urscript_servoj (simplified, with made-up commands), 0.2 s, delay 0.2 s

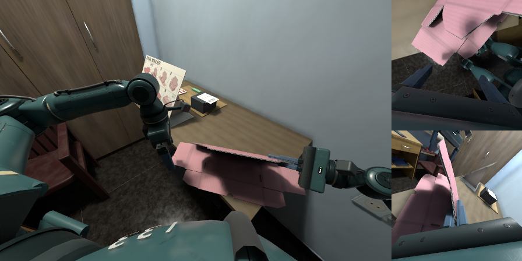R joints 18 62 -28 118 124 -41 -111, 416 -135 108, 26 93 -25, 70 -1 71, 3. L joints 83 59 -74 127 98 -91 6, 352 179 111, -2 -18 -98, -89 -45 10, 110. Torso joints 368. Base. Camera 110 23 440, 73 21 -65, 28 -96 0
right: servoj([0.3197, 1.0882, -0.4961, 2.0587, 2.1680, -0.7220, -1.9391])
right: rq_move(249)
left: servoj([1.4485, 1.0221, -1.2964, 2.2123, 1.7115, -1.5814, 0.1018])
left: rq_move(0)
set_torso([0.368])
set_base([0.000, 0.000, 0.0000])

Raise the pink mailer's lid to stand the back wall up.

right: servoj([0.0608, 1.0702, -0.3665, 2.1199, 2.1906, -0.6205, -2.2988])
right: rq_move(254)
left: servoj([1.4495, 1.0299, -1.2888, 2.1986, 1.7334, -1.5990, -0.0124])
set_torso([0.367])
set_base([0.000, 0.000, -0.0003])
